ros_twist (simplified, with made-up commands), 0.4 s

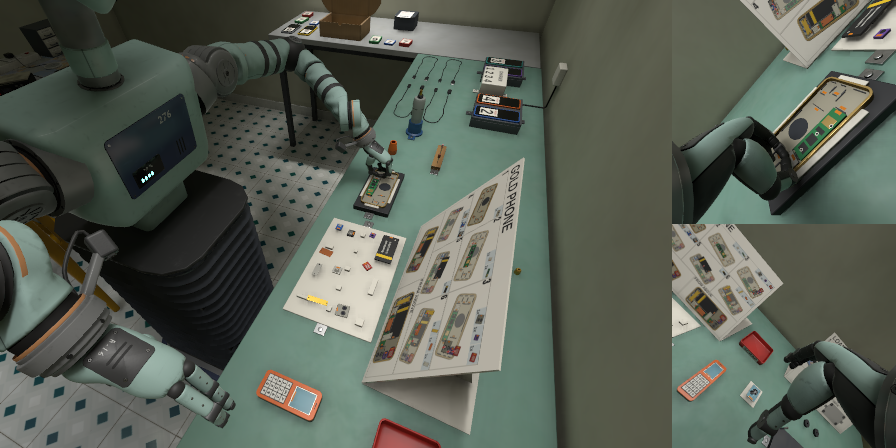R 435 -326 268, 0 0 -100, 100 0 0, 81, tips 13 -10 103, 18 89 104, 3 90 105. L 450 382 13, 1 0 -100, -100 -1 -1, 0, tips 14 -33 89, 16 -42 90, 5 -37 58. Base. Camera 627 -356 629, -27 62 -74, 93 38 -2

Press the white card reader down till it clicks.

right_twist: {linear: {x: 0.002, y: 0.001, z: -0.001}, angular: {x: 0.00, y: 0.00, z: 0.00}}
right_gripper: {position: 0.081}
right_thumb: {thumb_x: 0.000, thumb_y: 0.000, thumb_z: 0.000}
right_index: {index_x: 0.000, index_y: 0.000, index_z: 0.000}
right_middle: {middle_x: 0.000, middle_y: 0.000, middle_z: 0.000}
left_twist: {linear: {x: 0.002, y: 0.001, z: 0.027}, angular: {x: 0.01, y: 0.00, z: 0.00}}
left_gripper: {position: 0.000}
left_thumb: {thumb_x: 0.000, thumb_y: 0.000, thumb_z: 0.000}
left_index: {index_x: 0.000, index_y: 0.000, index_z: 0.000}
left_middle: {middle_x: 0.000, middle_y: 0.000, middle_z: 0.000}
cmd_vel: {linear: {x: 0.000, y: 0.000}, angular: {z: 0.000}}
